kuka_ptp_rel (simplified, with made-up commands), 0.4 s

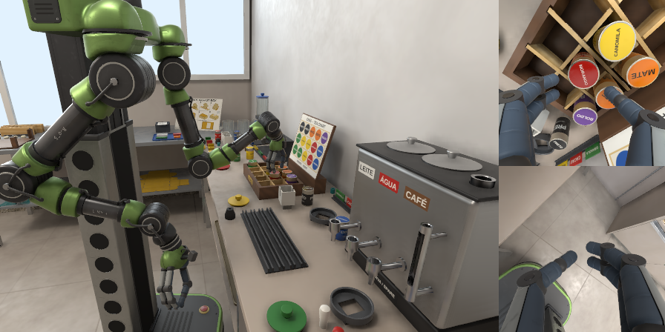R joints -4 -56 130 -3 -49 115, 174 -303 741, 14 -61 -78, -50 -72 48, 12, tips 0 -15 146, 12 14 147, -12 14 147. L joints 13 6 120 -23 -92 -149, 490 360 893, 1 -1 -100, 62 78 -1, 61, tips 0 40 145, 12 -39 146, -12 -38 147. Torso joints 577. Base. Camera 383 -919 1358, -2 94 -34, 100 2 0

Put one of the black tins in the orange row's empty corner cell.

R: PTP_REL {A1 -0.25, A2 -0.03, A3 0.01, A4 -0.15, A5 0.01, A6 0.32}
R: GRIP(11.9)
L: PTP_REL {A1 -10.75, A2 6.83, A3 -8.72, A4 -5.56, A5 -2.20, A6 8.68}
L: GRIP(61.4)
